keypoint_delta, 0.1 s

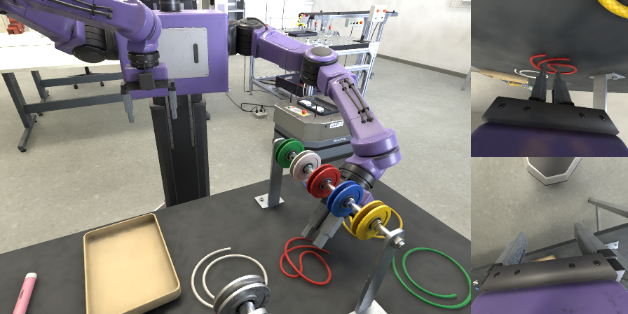R -207 276 650, 0 100 0, 97 0 25, 94. L 153 402 365, -58 66 -47, 63 0 -78, 16. Camera 1242, 0 52 85, 100 -1 0

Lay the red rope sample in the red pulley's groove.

R500500500 L494507496
